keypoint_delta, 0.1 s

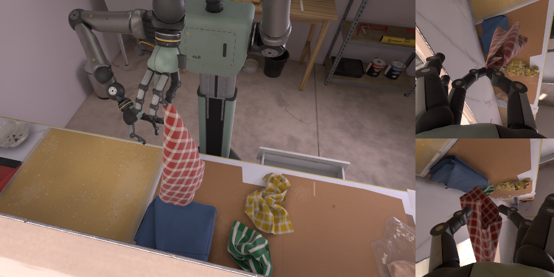R -246 878 683, 58 58 -57, 70 -1 72, 49, tips 0 -34 145, 23 103 129, 0 33 146, -23 103 129. L -111 493 505, -11 93 -35, 51 36 78, 0, tips 0 11 143, 23 -78 145, 0 -2 146, -23 -78 145. Base. Camera 1979, 0 79 61, 100 -1 0

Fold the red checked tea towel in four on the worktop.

R500500500497500497503500503t500500500i500499501m500500500r500499501 L500500500t500481489i500499500m500531477r500500500 B500500500
